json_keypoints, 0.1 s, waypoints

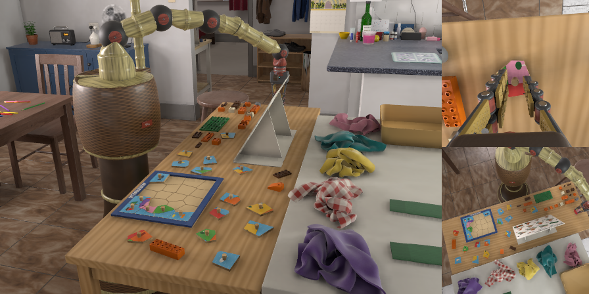R 455 707 34, 0 -1 -100, 94 35 0, 25. Base. Camera 1633 -1225 725, -59 72 -38, 78 62 -3
{"arm": {"points": [455.2, 708.2, 154.3, 434.0, 699.5, 34.4, 476.0, 715.1, 34.3]}, "base": [0.0, 0.0, 0.000]}

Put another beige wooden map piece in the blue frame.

{"arm": {"points": [455.2, 708.2, 149.7, 446.1, 704.3, 29.7, 464.8, 711.3, 29.7]}, "base": [0.4, -0.6, 0.000]}
